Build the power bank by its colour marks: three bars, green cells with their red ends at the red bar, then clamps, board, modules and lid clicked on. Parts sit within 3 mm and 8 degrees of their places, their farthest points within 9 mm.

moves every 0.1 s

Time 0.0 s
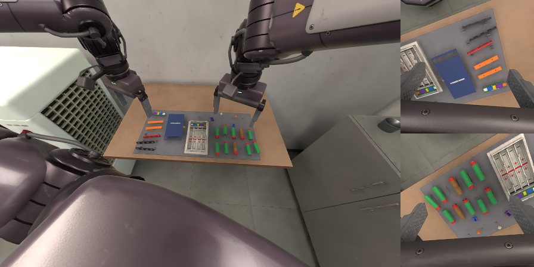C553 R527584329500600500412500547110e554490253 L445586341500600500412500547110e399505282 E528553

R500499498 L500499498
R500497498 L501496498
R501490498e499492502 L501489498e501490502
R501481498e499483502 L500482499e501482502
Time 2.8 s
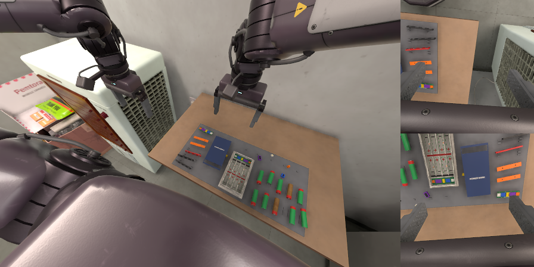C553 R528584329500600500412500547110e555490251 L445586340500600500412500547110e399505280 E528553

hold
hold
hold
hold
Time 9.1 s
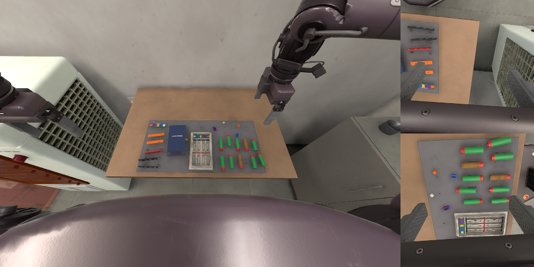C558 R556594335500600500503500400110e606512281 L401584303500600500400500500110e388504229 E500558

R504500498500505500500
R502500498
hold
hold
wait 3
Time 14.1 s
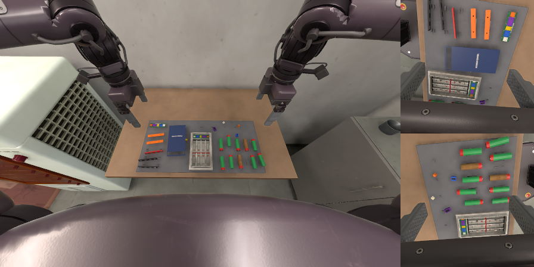C558 R556594334500600500500500400110e607513280 L447596333505600498498502600110e392517281 E500558

L493496502502502505500e508490501
L495497501502501503500e506494501
L498498500
L499498499500500501500
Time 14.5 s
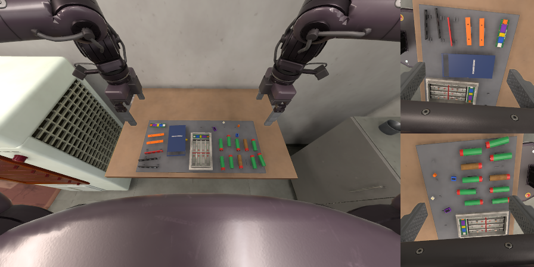C558 R556594334500600500500500400110e607513280 L445595334501600500500500600110e394514280 E500558

L500499499
hold
hold
hold
hold
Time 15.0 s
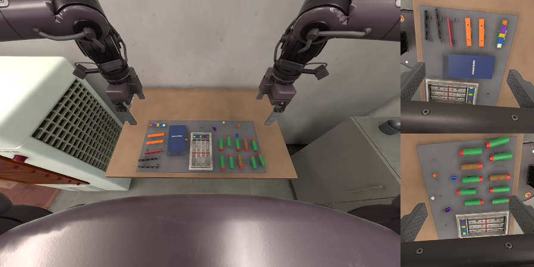C558 R556594334500600500500500400110e607513280 L445594334500600500500500600110e395514281 E500558

L499499497
hold
L500499498
hold
hold
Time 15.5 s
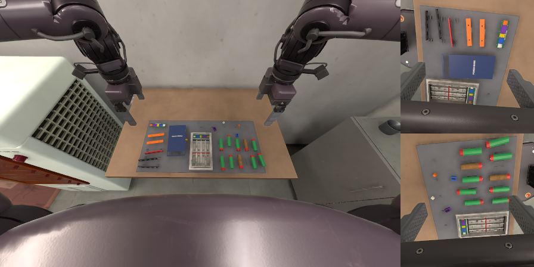C558 R556594334500600500500500400110e607513280 L445594334500600500500500600110e394514281 E500558

L500504490500497500460e498498496
L499510481500494500460e495498491
L497518473500492500460e489505490
L497525469500490500460e485513493
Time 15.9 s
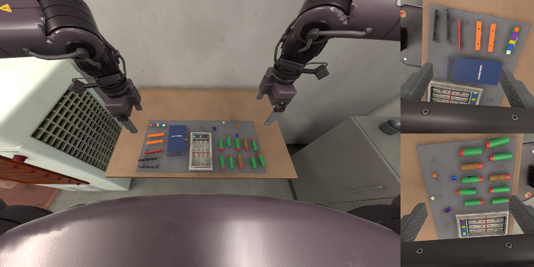C558 R556594334500600500500500400110e607513280 L444600325500600500490500599083e391514277 E500558

L498530477500492500460e489515500
L499533488500496500460e495514506
L500533496500499500460e498516511
L501532499500500500460e499516512
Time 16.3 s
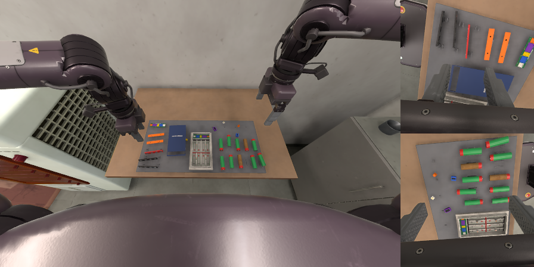C558 R556594334500600500500500400110e607513280 L444615321500600500484500599037e388521278 E500558

L500533499500500500471e501513512
L500533498
L500532498e500520513
L500532499e498527512
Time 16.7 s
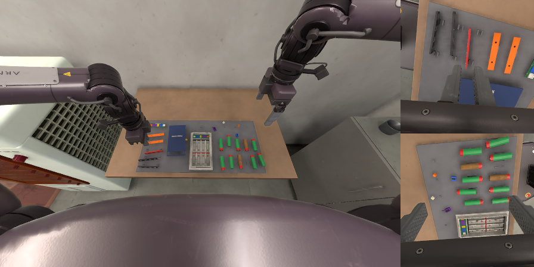C558 R556594334500600500500500400110e607513280 L444630320500600500484500599016e388529284 E500558

L500533500e499526511
L500533500e498525509
L500530499e499526508
L500527498e501524507
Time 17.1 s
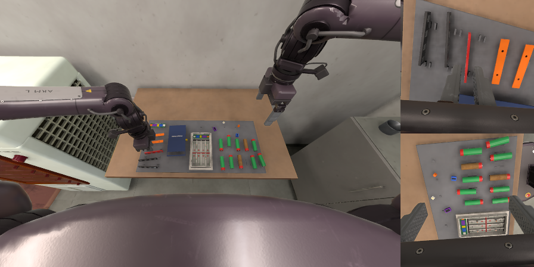C558 R556594334500600500500500400110e607513280 L444645320500600499484500599016e387540287 E500558

L501519498
L501511499
L500504499
hold
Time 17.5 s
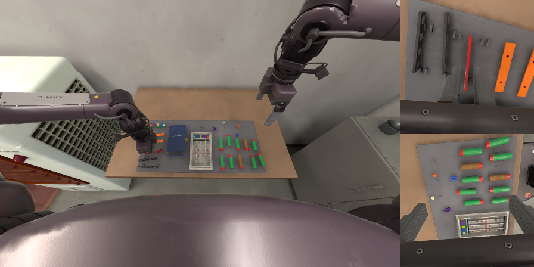C558 R556594334500600500500500400110e607513280 L444649320500600500484500599016e388544289 E500558

L500499499
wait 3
L500506499
L500512499
L500511499501500499500
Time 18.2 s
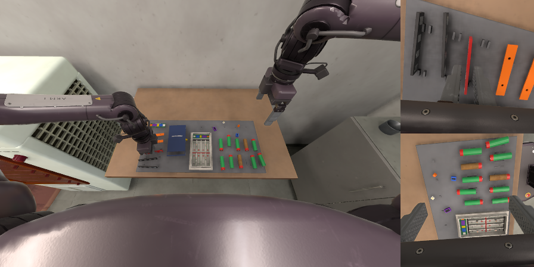C558 R556594334500600500500500400110e607513280 L444652321500600500484500599016e388546290 E500558

L500508500e499508500
L500504499e499507500
hold
hold
